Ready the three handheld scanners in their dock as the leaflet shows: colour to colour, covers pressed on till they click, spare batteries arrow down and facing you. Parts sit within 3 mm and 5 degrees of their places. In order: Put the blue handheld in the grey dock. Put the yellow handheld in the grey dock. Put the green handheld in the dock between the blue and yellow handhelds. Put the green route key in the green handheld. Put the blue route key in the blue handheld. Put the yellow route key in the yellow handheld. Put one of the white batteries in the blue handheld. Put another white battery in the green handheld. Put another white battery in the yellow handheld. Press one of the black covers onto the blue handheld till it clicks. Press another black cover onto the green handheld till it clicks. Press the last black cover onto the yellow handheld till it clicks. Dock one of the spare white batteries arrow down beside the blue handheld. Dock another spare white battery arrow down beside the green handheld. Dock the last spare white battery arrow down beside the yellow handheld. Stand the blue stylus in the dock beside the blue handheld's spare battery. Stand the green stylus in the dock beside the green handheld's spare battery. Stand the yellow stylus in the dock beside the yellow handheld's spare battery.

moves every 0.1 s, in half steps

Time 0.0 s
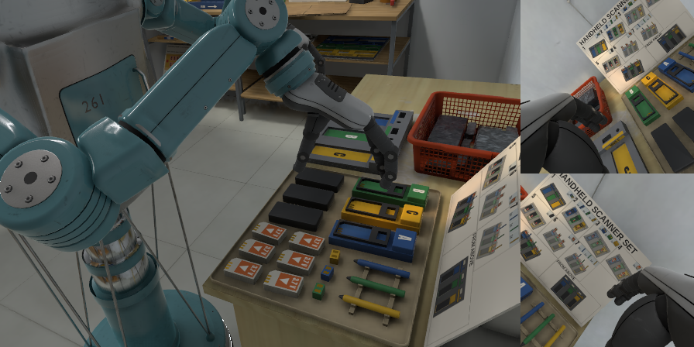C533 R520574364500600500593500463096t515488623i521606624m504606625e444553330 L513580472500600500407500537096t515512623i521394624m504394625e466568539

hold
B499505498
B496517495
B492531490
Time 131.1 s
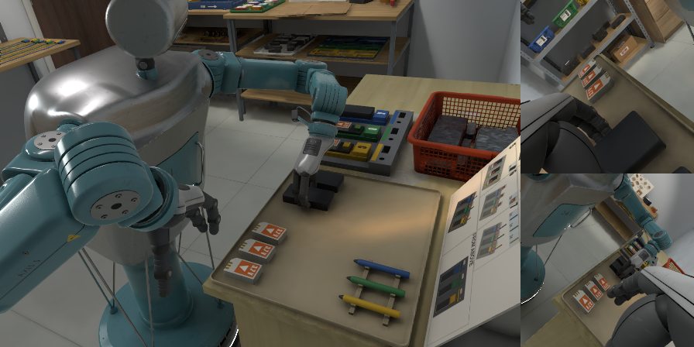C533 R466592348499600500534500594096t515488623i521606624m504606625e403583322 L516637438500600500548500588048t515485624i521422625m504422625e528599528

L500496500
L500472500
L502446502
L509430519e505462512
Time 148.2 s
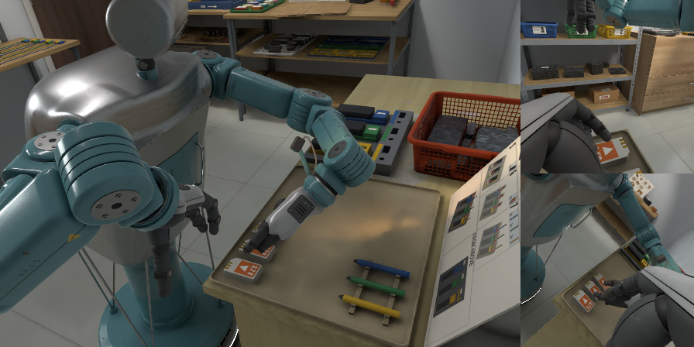C533 R466592348499600500534501594096t515488623i521606624m504606625e403583322 L485626389438571533546499589029t515484625i516423625m506456574e521598467

L465530435e457486433
L479524458e473486460
L493512481
hold
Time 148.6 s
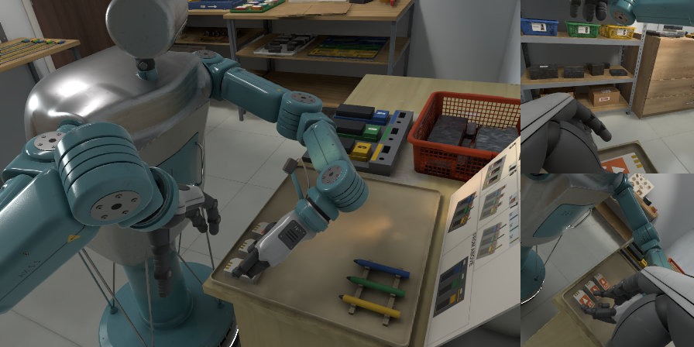C533 R466592348499600500534500594096t515488623i521606624m504606625e403583322 L481630382437571532545500589029t515484625i516423625m506456574e514596457

hold
hold
L500514502
L502528502
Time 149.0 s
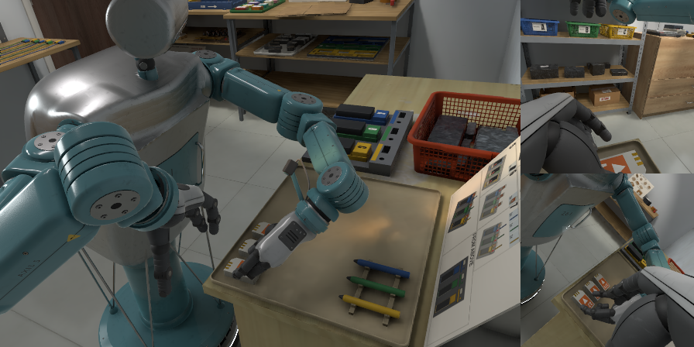C533 R466592348499600500534500594096t515488623i521606624m504606625e403583322 L481632382437571532545500589029t515484625i516423625m506456574e514596457

L502534502
L500532500t500495500i500502500
L498524500t500493500i500504500
L500512500i500504500
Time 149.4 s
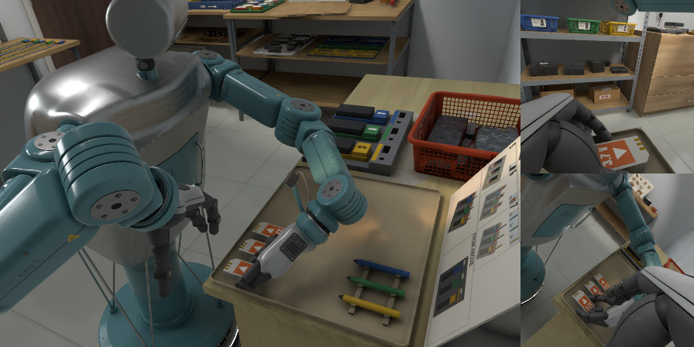C533 R466592348499600500534500594096t515488623i521606624m504606625e403583322 L481638382437571532545500589024t515479625i516425625m506456574e513600457

L502504500t500494500i500504500
Lt500495499i500504500
Lt499499499i499500500
Lt499494498i500505499m500500499
Lt500489498i501510498m500500497
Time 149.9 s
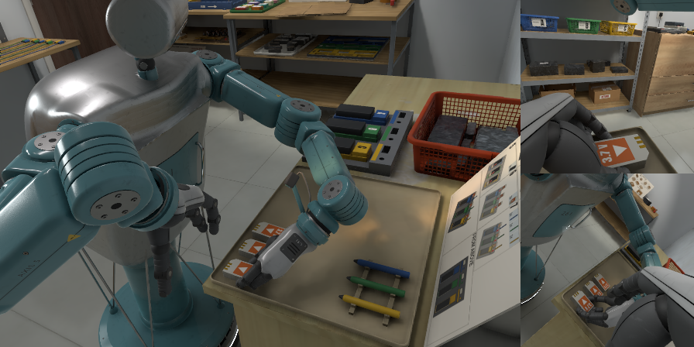C533 R466592348499600500534500594096t515488623i521606624m504606625e403583322 L481638382437571532545500589021t516477624i515427625m506456574e513600457

Lt500493499i501506499
Lm500500497
Lm500500497
L500496500i500506499m500500497
L500476500m500500497
